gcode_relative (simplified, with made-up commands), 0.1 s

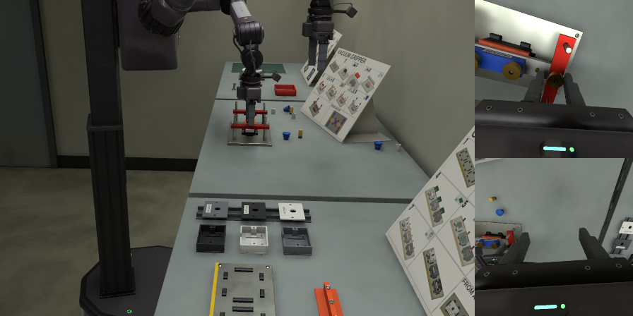R 494 -351 1154, 0 0 -100, -10 -100 0, 79. L 363 -133 930, 0 0 -100, -8 -100 0, 31. Base. Camera -57 -1633 1390, 23 91 -36, 97 -24 2

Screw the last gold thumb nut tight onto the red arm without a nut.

T2 G91 G1 X0.0 Y0.1 Z-0.3 A0.0 B0.0 C11.9 S31.3
